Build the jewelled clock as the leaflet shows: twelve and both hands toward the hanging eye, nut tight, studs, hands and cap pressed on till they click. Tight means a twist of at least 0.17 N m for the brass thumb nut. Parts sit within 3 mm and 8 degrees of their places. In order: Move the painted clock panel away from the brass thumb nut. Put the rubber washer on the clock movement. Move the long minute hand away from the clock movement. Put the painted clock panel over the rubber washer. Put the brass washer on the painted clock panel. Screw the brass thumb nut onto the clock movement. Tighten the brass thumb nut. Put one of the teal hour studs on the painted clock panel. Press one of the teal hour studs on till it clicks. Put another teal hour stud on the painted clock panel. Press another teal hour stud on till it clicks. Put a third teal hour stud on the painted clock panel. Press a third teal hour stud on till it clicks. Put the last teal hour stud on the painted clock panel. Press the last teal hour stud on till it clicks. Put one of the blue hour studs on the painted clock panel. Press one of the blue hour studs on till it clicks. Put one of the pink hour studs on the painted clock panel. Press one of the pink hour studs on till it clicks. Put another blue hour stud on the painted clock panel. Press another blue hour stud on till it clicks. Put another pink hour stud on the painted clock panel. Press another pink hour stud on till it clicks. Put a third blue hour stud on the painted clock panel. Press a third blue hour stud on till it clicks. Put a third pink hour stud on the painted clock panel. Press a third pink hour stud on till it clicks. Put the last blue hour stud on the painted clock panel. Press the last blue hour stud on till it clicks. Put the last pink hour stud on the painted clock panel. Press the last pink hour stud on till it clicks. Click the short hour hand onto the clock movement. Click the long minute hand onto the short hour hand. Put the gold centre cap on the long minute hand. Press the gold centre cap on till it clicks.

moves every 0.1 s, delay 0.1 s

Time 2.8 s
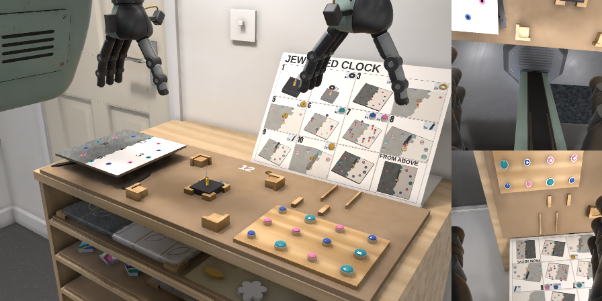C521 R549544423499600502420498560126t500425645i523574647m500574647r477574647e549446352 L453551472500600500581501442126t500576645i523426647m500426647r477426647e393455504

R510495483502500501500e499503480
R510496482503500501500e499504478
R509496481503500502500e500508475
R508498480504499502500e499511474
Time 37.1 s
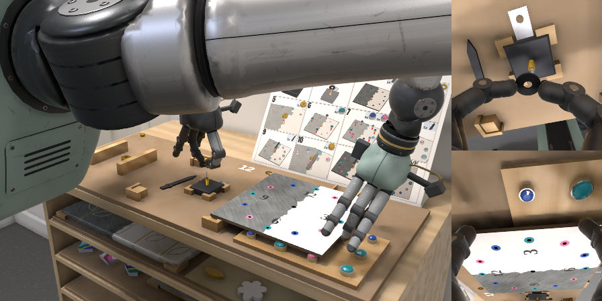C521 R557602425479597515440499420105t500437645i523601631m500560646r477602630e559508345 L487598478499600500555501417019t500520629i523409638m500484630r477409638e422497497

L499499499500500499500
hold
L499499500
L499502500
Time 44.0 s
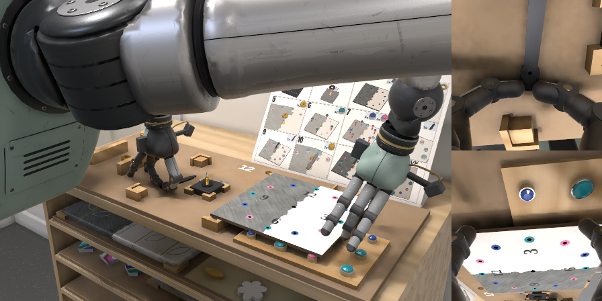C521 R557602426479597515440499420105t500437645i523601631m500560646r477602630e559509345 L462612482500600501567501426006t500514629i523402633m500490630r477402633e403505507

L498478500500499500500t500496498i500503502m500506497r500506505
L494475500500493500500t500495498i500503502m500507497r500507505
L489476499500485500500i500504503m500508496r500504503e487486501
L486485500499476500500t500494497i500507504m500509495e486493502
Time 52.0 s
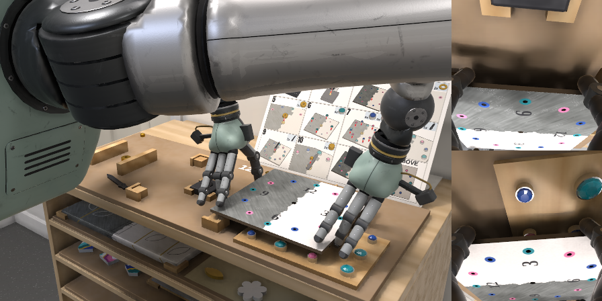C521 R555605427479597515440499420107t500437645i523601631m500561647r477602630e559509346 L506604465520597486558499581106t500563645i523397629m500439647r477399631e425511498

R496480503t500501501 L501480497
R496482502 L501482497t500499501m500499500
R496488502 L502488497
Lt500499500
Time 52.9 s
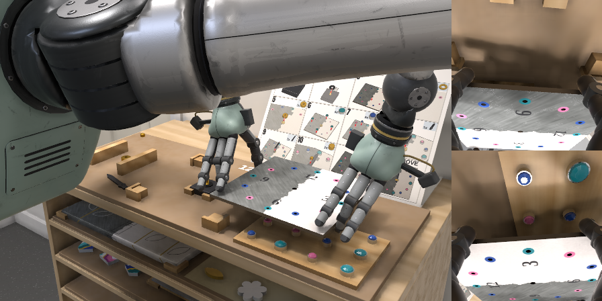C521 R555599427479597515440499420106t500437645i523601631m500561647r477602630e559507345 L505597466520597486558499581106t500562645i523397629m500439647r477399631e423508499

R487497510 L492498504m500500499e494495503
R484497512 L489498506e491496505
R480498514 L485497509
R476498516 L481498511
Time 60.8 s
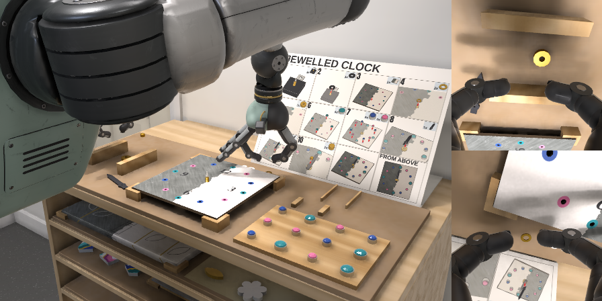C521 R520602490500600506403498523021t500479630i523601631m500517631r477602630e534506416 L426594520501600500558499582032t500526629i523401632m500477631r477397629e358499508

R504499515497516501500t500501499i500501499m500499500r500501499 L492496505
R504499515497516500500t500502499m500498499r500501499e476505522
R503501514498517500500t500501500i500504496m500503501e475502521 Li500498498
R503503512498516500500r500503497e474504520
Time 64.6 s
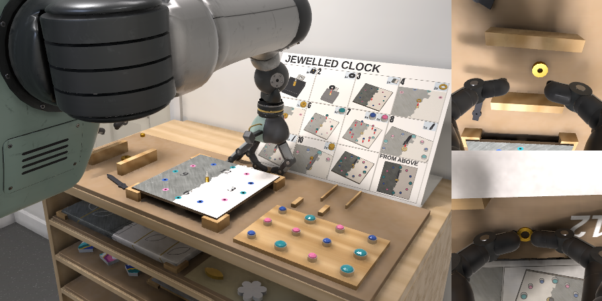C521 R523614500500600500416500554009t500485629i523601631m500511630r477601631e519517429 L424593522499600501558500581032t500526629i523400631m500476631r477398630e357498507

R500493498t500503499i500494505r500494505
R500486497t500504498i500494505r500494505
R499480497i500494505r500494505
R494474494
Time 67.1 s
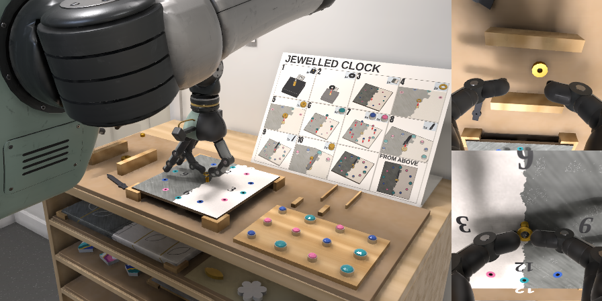C521 R487605476498600501414498551009t500485629i523591639m500511631r477591639e530504420 L424594522500600501558500581032t500526629i523400631m500476631r477398630e357498507

R502506498506500509500
R502506498505500509500
R501503498503500505500
hold
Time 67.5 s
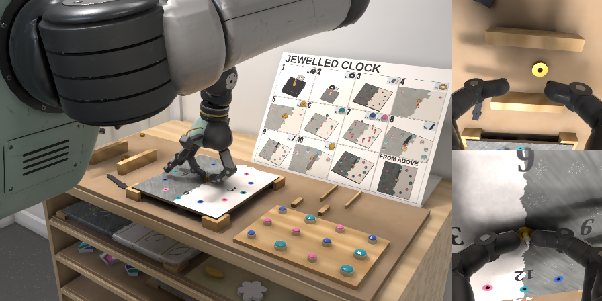C521 R487607476487599507415485551009t500485629i523591639m500512631r477591639e537508414 L424593522499600501558500581032t500526629i523400631m500476631r477398630e357498507

hold
hold
Rt500502499m500495498 L501500499500491500500
Rt500501499m500498499 L502501498501481500500
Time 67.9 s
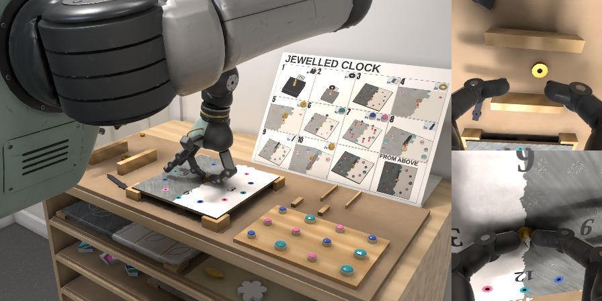C521 R487607476487599508415485551009t500485629i523591639m500512631r477591639e537508414 L424594522499600500554500584032t500526629i523400631m500476631r477398630e357498507

R500500499t500499500m500501500 L503502498501473500500
L503503499500469499500
Rt500498500m500502500 L503504499500466499500
R500497499t500497500i500503498m500504500r500503498 L504504499500464500500e507504503
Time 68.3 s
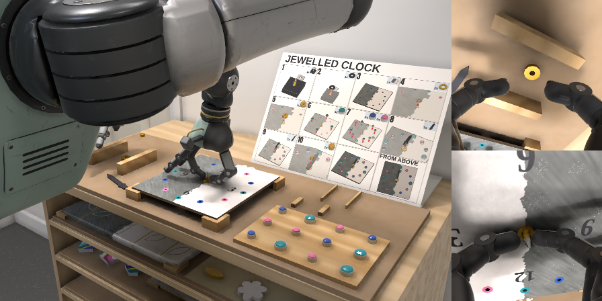C521 R487608476487599507415485551011t500484629i523591639m500513631r477591639e537508414 L426595522500600501511499599032t500526629i523400631m500476631r477398630e358501508

R500488498t500494500i500506495m500507500r500506495 L504504499500464500500e508501502
R503479496501499500500t500491501i500505496m500509500r500505496e503487494 L504503499500464499500
R516479486500493499500i500504497m500508500r500504497e509483485 L503503498500464500500e506502502
R530483476500485498500t500495500i500505496r500505496e515483476 L503503499500464500500e508497501
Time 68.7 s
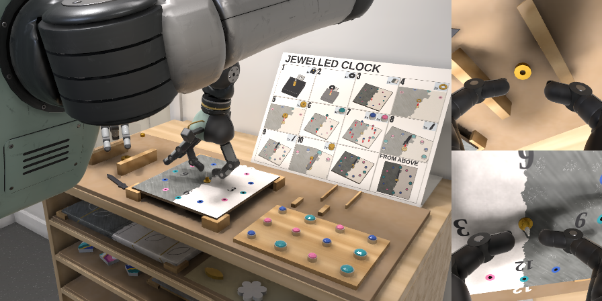C521 R490601474487599507413485547027t500477629i523594637m500521631r477594637e539503411 L427597522500600501458499591032t500526629i523400631m500476631r477398630e360501509

R540490467500480497500i500504497r500504497e519486469 L504504499500463500500
R546494462500477497500i500504497r500504497e520487464 L505503499500463499500
R547495462500477496500i500504497r500504497 L504504499500465499500
R547495462500477496500i500504496r500504496 L503504499500465500500
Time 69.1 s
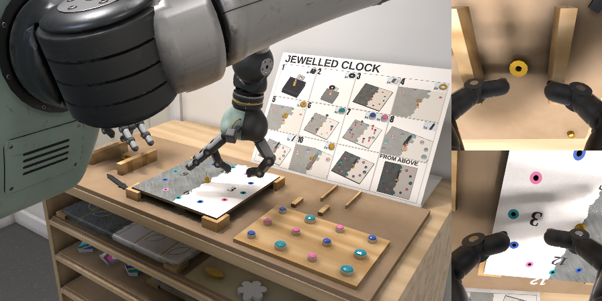C521 R507598461489599504403489520031t500475629i523598634m500524631r477598634e546498399 L429599522500600501420499560032t500526629i523400631m500476631r477398630e362501509

R546495462499477496500i500504496r500504496 L503504499500464500500
R547495462499477496500e511491463 L503504499500464500500e506505502
R547495462500477496500e509491463 L503504499500464500500e505504501
R546495463500477496500 L503504499501463499500e505503501
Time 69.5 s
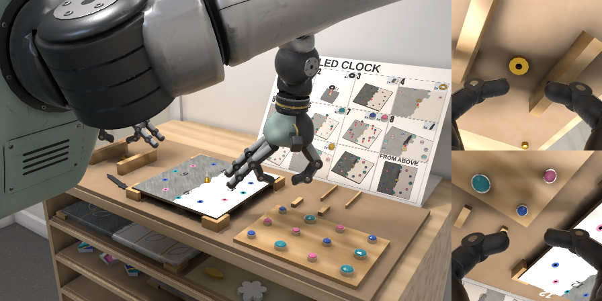C521 R531596443494600501402495481032t500475629i523602629m500524631r477602629e554493376 L430602523499600500400499503032t500526629i523400631m500476631r477398630e364505510

R541496467500479496500 L503504500501464499500e507499501
R535497471499482496500 L503503500500464499500e507499501
R527497478499486497500 L502504500500464500500
R519498483500490498500 L502505500500465500500
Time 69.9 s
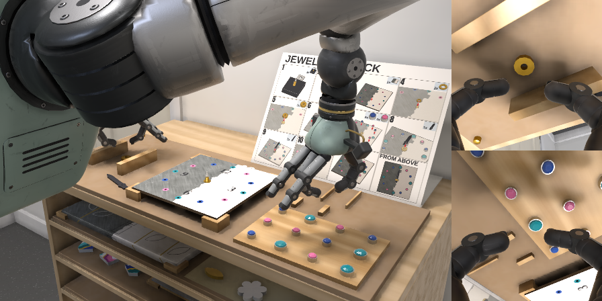C521 R546594431499600500411499455032t500475629i523602629m500524631r477602629e556492363 L432604523499600501413500450032t500526629i523400631m500476631r477398630e365505510

R510498491500495499500 L502506500500473499500
L501507499500480499500e504505501
L499505499500489500500
hold
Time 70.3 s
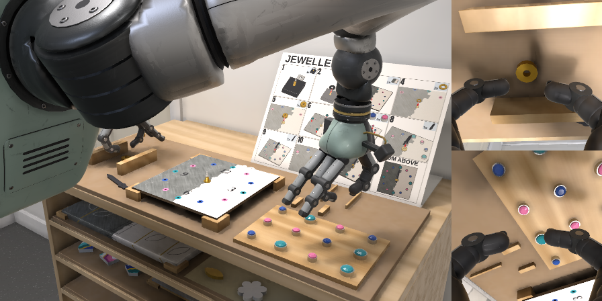C521 R549594429499600500413499451032t500475629i523602629m500524631r477602629e556493361 L432606523499600501433500426032t500526629i523400631m500476631r477398630e366507511

hold
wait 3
R498499500
hold
R499499500
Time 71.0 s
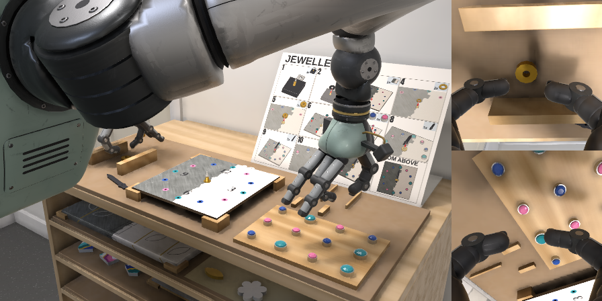C521 R549594429499600500413499451032t500475629i523602629m500524631r477602629e556493361 L432606523499600501433500426032t500526629i523400631m500476631r477398630e366507511

hold
hold
L500502500500505500500
L500506500500510500500
L499508500500513499500
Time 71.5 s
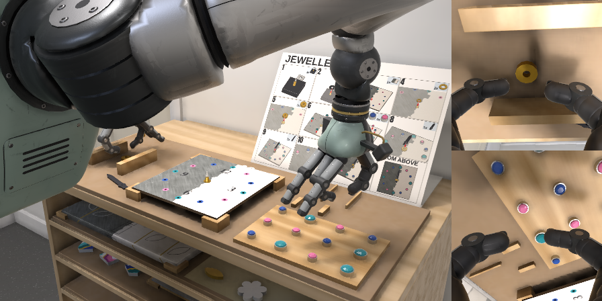C521 R549594429499600500413499451032t500475629i523602629m500524631r477602629e556493361 L432607523499600501431500428032t500526629i523400631m500476631r477398630e367508511

L499508500499514499500
L498508500499512500500
L499508500500510500500
L499509500
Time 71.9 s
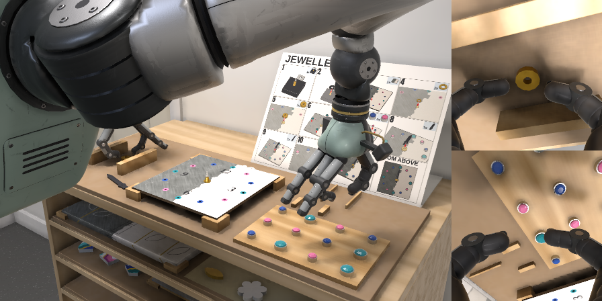C521 R549594429499600500413499451032t500475629i523602629m500524631r477602629e556493361 L432611523500600500417500444032t500526629i523400631m500476631r477398630e367509511

L499509499
hold
L500502499i500496496
Li500498498
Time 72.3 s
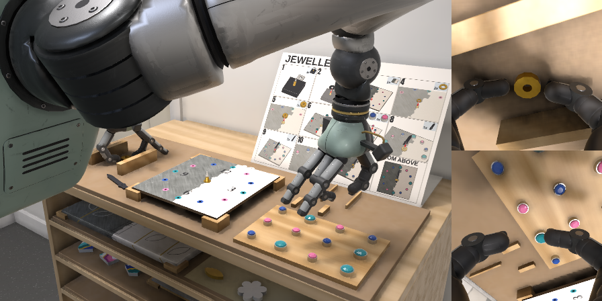C521 R549594429499600500413499451032t500475629i523602629m500524631r477602629e556493361 L432614523500600500416500446032t500526628i523399631m500476630r477398630e367511511

hold
Lt500498501m500501501
Lt500495501m500504501
hold
Lm500505500
Lt500496500m500505500
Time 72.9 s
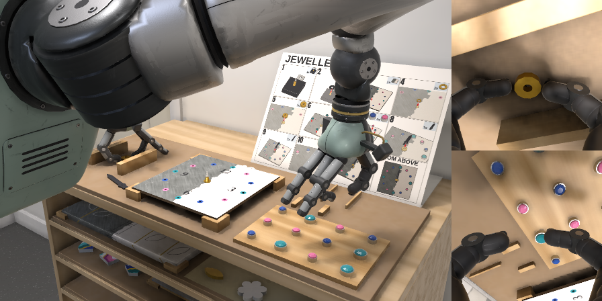C521 R549594429499600500413499451032t500475629i523602629m500524631r477602629e556493361 L432614523500600500416500446026t500523629i523400631m500480630r477398630e367511511

Lm500505500
Lm500505500
Lt500501500m500501500
Lt500496498i500499499m500507496r500501500
Lt500491496i500502502m500515492r500503503
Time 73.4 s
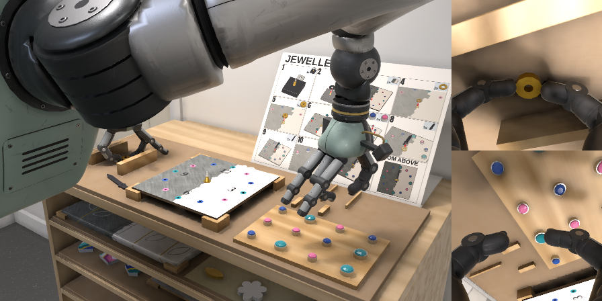C521 R549594429499600500413499451032t500475629i523602629m500524631r477602629e556493361 L432614523500600500416500446021t500522628i523400631m500483630r477399631e367511511

Lt500488494i500505504m500519489r500506505
L499499499t500488494i500507506r500508506
L498495499t500487494i500508506m500519490
L498492499i500506505
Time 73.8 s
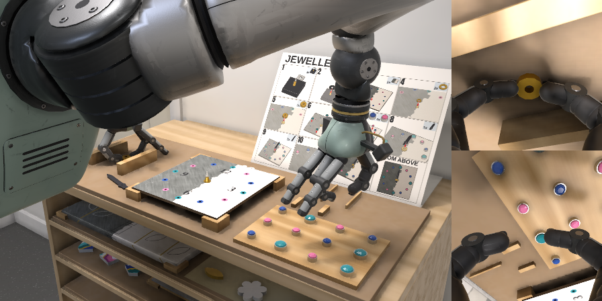C521 R549594429499600500413499451032t500475629i523602629m500524631r477602629e556493361 L433613524501600500416501446018t500521628i523404635m500485630r477404635e367510511

L498490499i500507505m500519489r500507505
L499488499i500506504r500507504e503491499
L500488499r500507504
L500491499i500504502r500507504
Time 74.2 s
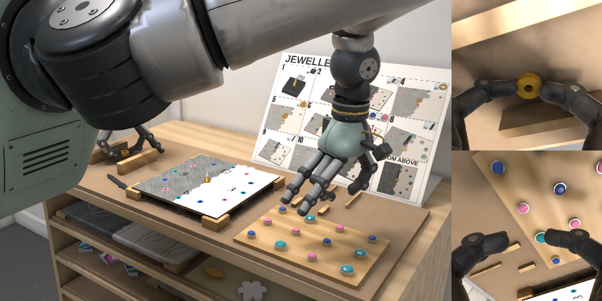C521 R549594429499600500413499451032t500475629i523602629m500524631r477602629e556493361 L432609523500600500416500446018t500520628i523411640m500485630r477413640e366507511

Li500504502r500507504
Li500504502m500520488r500507503
Li500505502
L500499499500501500500i500493496r500492496
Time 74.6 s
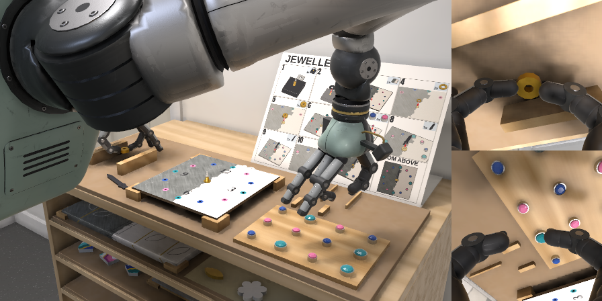C521 R549594429499600500413499451032t500475629i523602629m500524631r477602629e556493361 L432608523500600500416500446018t500520628i523416642m500485630r477420644e366507511

Li500488492r500487493
Li500488492r500488493
Li500490492r500488492
Li500490492r500489491
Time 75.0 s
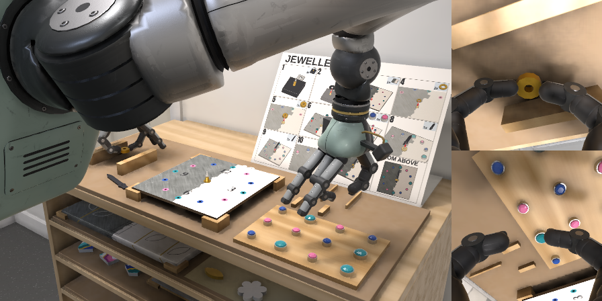C521 R549594429499600500413499451032t500475629i523602629m500524631r477602629e556493361 L432608523500600500415500447018t500520628i523404634m500485630r477406636e367507511

Lr500491493
hold
Lr500496496
hold
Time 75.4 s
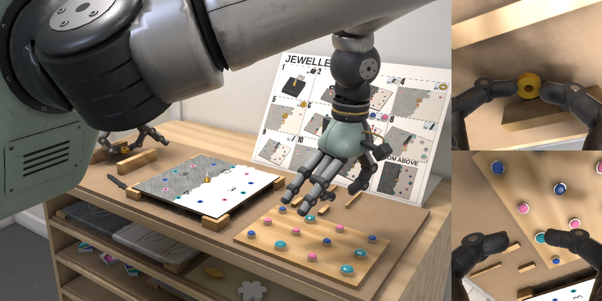C521 R549594429499600500413499451032t500475629i523602629m500524631r477602629e556493361 L432608523500600500415500447018t500520628i523397629m500485630r477399630e367507511

hold
L499489499
L501479498
L509475491
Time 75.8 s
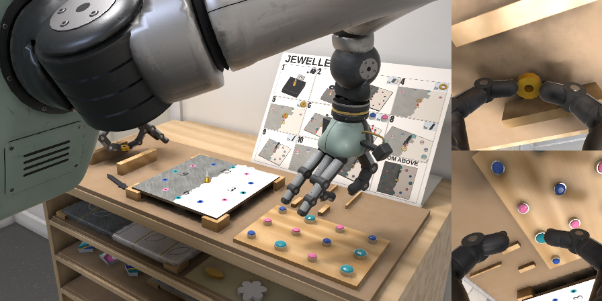C521 R549594429499600500413499451032t500475629i523602629m500524631r477602629e556493361 L433603523500600500415500447018t500520628i523397629m500485630r477401632e366505510

L520478481500499500500e519483499
L532486471e533481499
L541494464500499500500e543488499
L543499461
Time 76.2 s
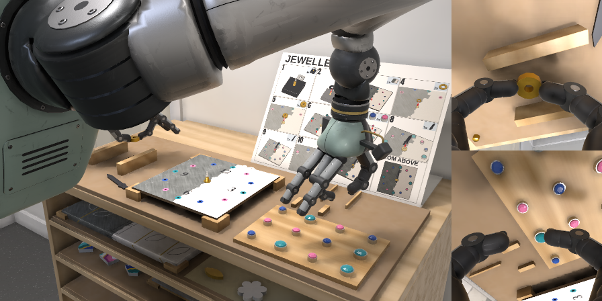C521 R549594429499600500413499451032t500475629i523602629m500524631r477602629e556493361 L446597512500600500416500446018t500520628i523397629m500485630r477401632e378499510

L543499461500499500500
L542499461
L543499461499499500500e550501490
L543500461e549501487
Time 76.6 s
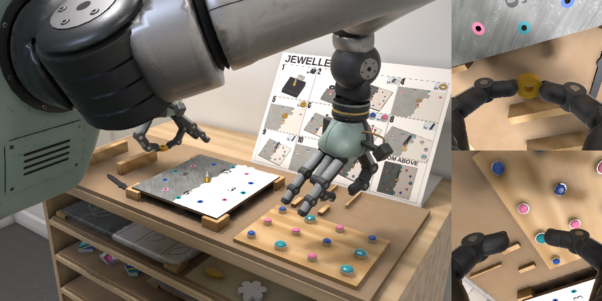C521 R549594429499600500413499451032t500475629i523602629m500524631r477602629e556493361 L463597498500600500417500445018t500520628i523397629m500485630r477401632e393499509

L543499461500499499500e548502484
L538499465e544503482
L534500469500499499500
L523505478
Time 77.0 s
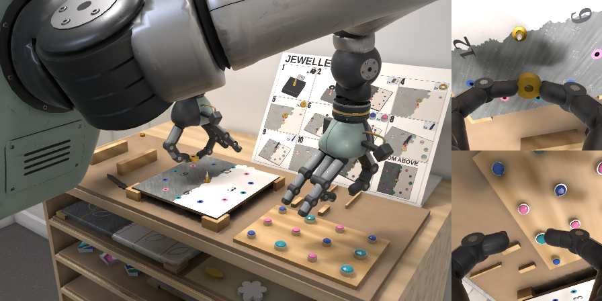C521 R549594429499600500413499451032t500475629i523602629m500524631r477602629e556493361 L484597481500600500418500443018t500520628i523397629m500485630r477401632e418500500

L512509488
L505507494
hold
hold
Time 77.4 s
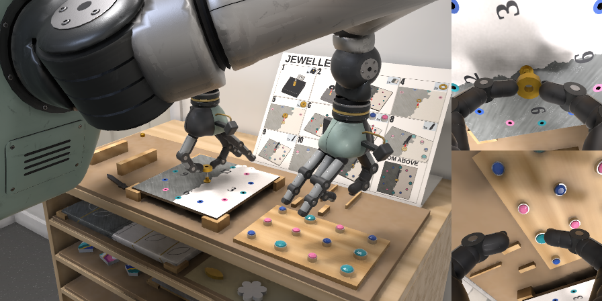C521 R549594429499600500413499451032t500475629i523602629m500524631r477602629e556493361 L488600477500600500418500443018t500520628i523397629m500485630r477401632e423502498

hold
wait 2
L498499501
hold
hold
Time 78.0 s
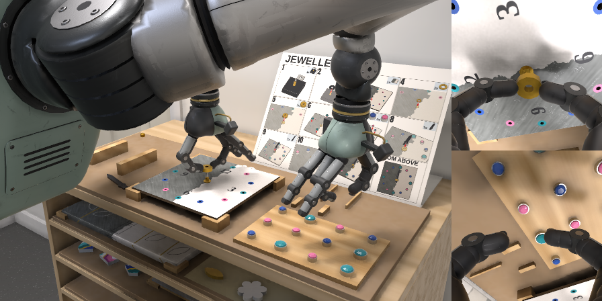C521 R549594429499600500413499451032t500475629i523602629m500524631r477602629e556493361 L487600477500600500418500443018t500520628i523397629m500485630r477401632e422502498

hold
L498500501500494500500
L498501502500488500500
L499501502500487500500
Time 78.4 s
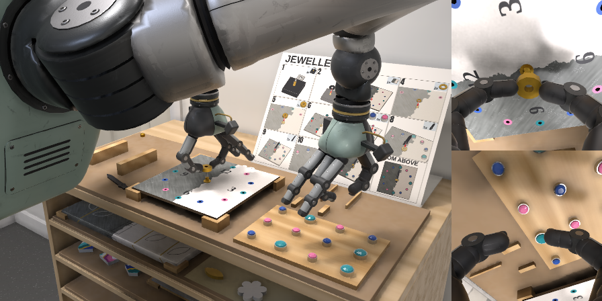C521 R549594429499600500413499451032t500475629i523602629m500524631r477602629e556493361 L487601478500600500423500436018t500520628i523397629m500485630r477401632e422503499

L499501502500488500500
L498503501500492501500
L498505500
L499506499
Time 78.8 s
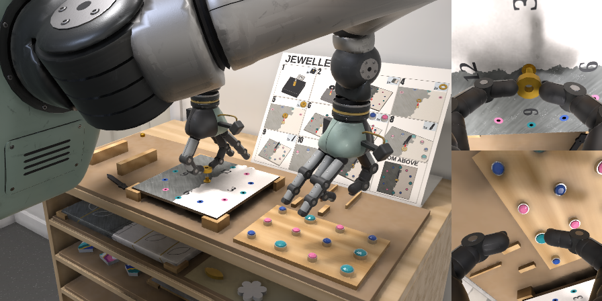C521 R549594429499600500413499451032t500475629i523602629m500524631r477602629e556493361 L487602479499600500431499427018t500520628i523397629m500485630r477401632e422505499

L499506500500500499500
L498506500
L498506500
hold
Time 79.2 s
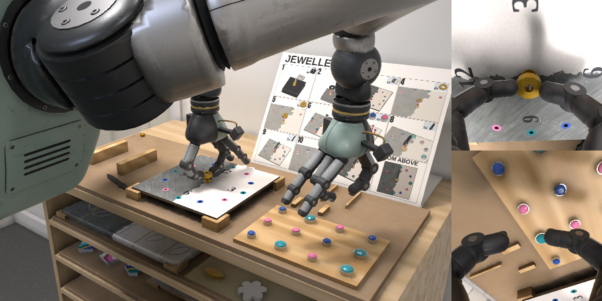C521 R549594429499600500413499451032t500475629i523602629m500524631r477602629e556493361 L487605479500600500431500427018t500520628i523397629m500485630r477401632e422507499

hold
hold
L499500499e504498497
L499498499
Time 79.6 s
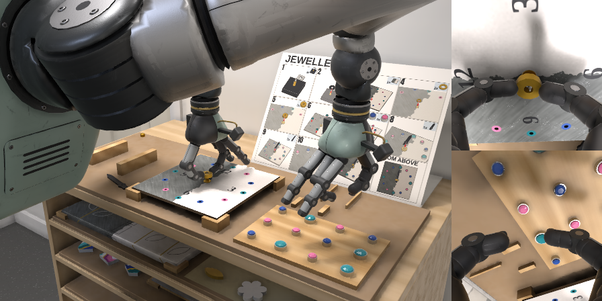C521 R549594429499600500413499451032t500475629i523602629m500524631r477602629e556493361 L487605479500600500432500427018t500520628i523397629m500485630r477401632e423506499

hold
L499499499
L499500499
L499502499
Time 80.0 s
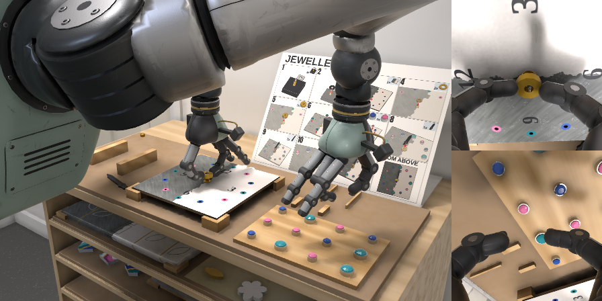C521 R549594429499600500413499451032t500475629i523602629m500524631r477602629e556493361 L487605478500600500431500427018t500520628i523397629m500485630r477401632e423506499

hold
hold
hold
L499501500
L499503500500504500500
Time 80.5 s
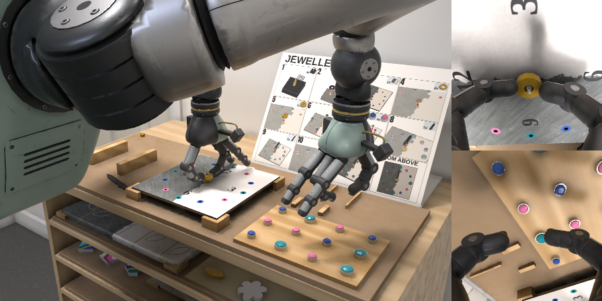C521 R549594429499600500413499451032t500475629i523602629m500524631r477602629e556493361 L487606478500600500431500427018t500520628i523397629m500485630r477401632e423507499

L499502500500523500500
L500502499500544500500e505490495
L500502499500554500500
L500501499500555500500
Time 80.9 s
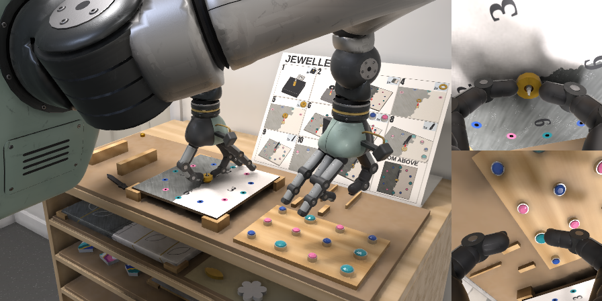C521 R549594429499600500413499451032t500475629i523602629m500524631r477602629e556493361 L488606478500600500407500463018t500520628i523397629m500484630r477401632e424503497

L499501499500557500500e505485493
L499502499500556499500
L499501499500557499500
L499501499500556500500e507485490
